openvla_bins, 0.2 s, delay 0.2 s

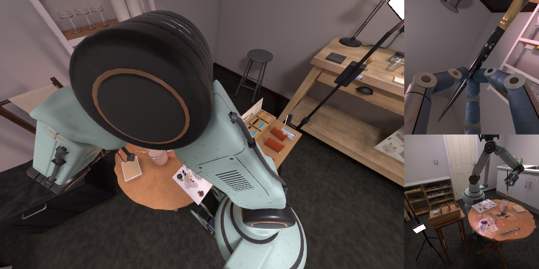R -228 -62 489, 34 -57 75, -93 -30 20, 4, tips 0 -13 146, 8 7 144, -5 6 144. Base. Head -45 55. Camera 665, 0 -57 -82

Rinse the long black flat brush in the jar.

128 128 128 129 128 128 1 128 128 128 128 128 128 128 128 128 128 128 128 128 128
